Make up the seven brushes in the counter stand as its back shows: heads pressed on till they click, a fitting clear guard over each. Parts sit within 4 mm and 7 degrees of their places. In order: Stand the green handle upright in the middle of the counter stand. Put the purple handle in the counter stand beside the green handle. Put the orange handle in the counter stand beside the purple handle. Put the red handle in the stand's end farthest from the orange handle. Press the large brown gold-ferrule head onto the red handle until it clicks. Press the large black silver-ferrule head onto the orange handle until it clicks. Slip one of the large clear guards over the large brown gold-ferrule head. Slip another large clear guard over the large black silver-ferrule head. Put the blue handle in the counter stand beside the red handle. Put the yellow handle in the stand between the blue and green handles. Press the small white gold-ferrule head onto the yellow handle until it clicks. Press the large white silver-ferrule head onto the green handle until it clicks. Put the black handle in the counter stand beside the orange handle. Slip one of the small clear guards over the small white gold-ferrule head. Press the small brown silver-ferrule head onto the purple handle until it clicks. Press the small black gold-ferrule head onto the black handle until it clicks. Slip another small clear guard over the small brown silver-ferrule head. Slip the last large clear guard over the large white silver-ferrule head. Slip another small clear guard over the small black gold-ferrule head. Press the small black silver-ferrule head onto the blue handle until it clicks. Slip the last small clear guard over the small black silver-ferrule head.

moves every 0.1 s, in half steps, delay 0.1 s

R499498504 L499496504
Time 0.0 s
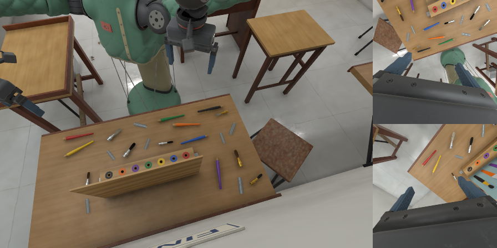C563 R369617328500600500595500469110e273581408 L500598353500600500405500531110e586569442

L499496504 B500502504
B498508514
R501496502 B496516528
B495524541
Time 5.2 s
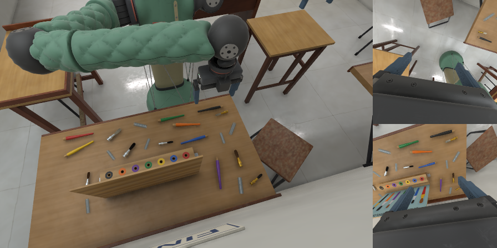C563 R519617339500600500597500525110e395581353 L620597432501600494405500469110e641574555

L512496508494494496500
L514496508492494498500e512528502
L516496506492494498500e514532500
L516496506492492496500e512530500
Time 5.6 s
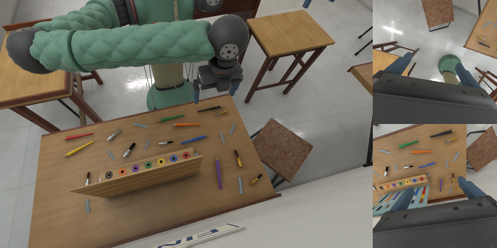C563 R519617339500600500597500525110e395581353 L623597433503599489406499465110e642579557

L516496506490492496500
L516494506490492496500
L516496506490492498500e512532500
L516496504490492498500e516538496
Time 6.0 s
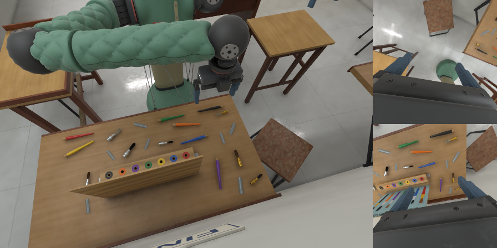C563 R519617339500600500597500525110e395581353 L627597433507598483408499460110e643586559

L516496502490492496500e516538494
L516494500488490496500e514538494
L514494500488490496500e514540492
L514494500488492496500e514540492
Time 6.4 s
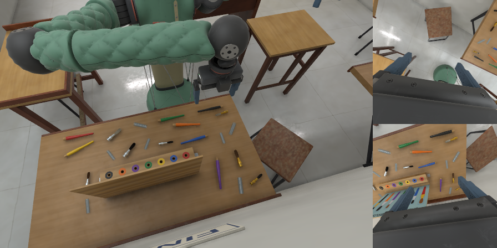C563 R519618339500600500597500525110e395581353 L631596433510596475411497454110e646594560

L514494496488492496500e516540486
L512492494488490496500e518542482
L512490492488490496500e520544476
L510490490486492496500e520548476
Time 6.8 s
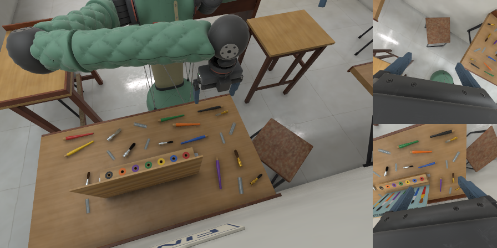C563 R519617339500600500597500525110e395581353 L635596432514594467414495448110e648601560

L508488490486492496500e518544476
L506486488486492496500e518542472
L506484486486492496500e517540470
L506484484486492496500e515534468
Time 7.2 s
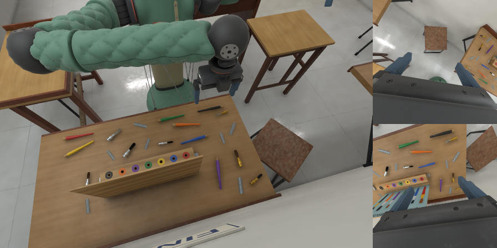C563 R519617339500600500597500525110e395581353 L637594429518589459418491444110e651610556

L504480482486492496500e515532468
L500478482486494496500e517536462
L498476480486494496500e517534460
L496472478484492496500e515526460
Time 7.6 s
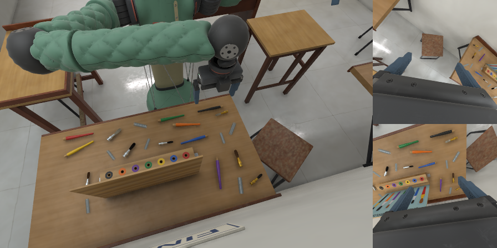C563 R519617339500600500597500525110e395581353 L638590425523584451420487441110e654616551

L496470478484492496500e513520460
L494468480484494494500e513516460
L490466478484494494500
L488462478484494494500
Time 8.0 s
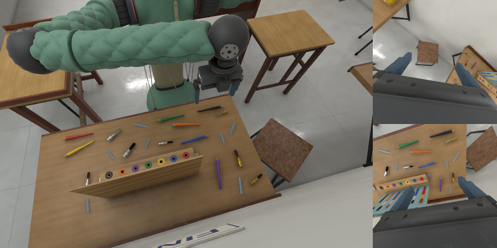C563 R519618339500600500597500525110e395581353 L638584420528577443423482439110e656621543

L488460478484494496500
L486460476486496496500e507506454
L479476460492502498500e507502446
L471508431504512504500e509498426
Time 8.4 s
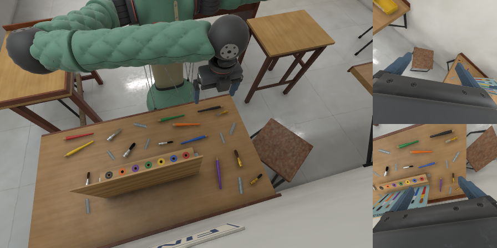C563 R519617339500600500597500525110e395581353 L635577414532570436424478438110e658622534

L462540407518522508500e510498408
L456554397524528510500e508498402
L448556399526530510500e504494400
L444550409524528508500e498484404
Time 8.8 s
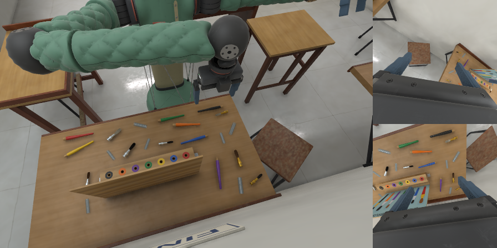C563 R519618338500600500597500525110e395581353 L628586394517579442416480449110e660621516

L441544415522526506500e496484408
L439542421522524504500e492480408
L441542427522524504500e488478410
L443538433522522502500e487474418
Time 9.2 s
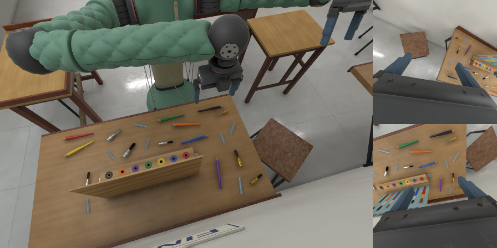C563 R519617339500600500597500525110e394580353 L616597375504589455409485462110e659617497

L443536437520520502500e483470418
L443532443520518500500e481468422
L445528449518518500500e479470426
L447526453518518500500e477468428
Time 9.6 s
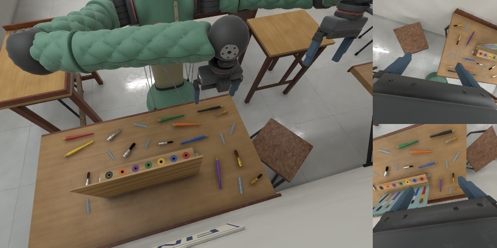C563 R519618339500600500597500525110e395581353 L604605362498595469404489474110e656611481

L453526459516516498500e477470436
L457522463516514498500e477472440
L461518467514512498500e475472442
L463516471514510498500e475472446
